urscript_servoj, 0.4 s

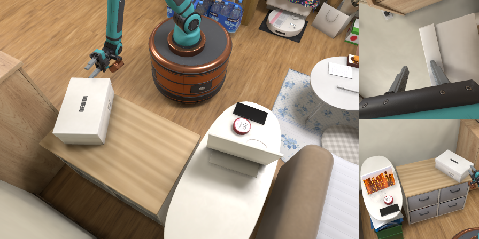R joints 28 24 138 -35 -80 -77, 721 -210 678, 99 11 9, 9 5 -99, 52. Camera 1209 577 1580, -45 -24 -86, -48 88 0
servoj([0.4904, 0.4127, 2.4094, -0.6079, -1.4049, -1.3482])
rq_move(135)

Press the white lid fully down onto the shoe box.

servoj([0.4993, 0.4080, 2.4147, -0.6166, -1.4083, -1.3466])
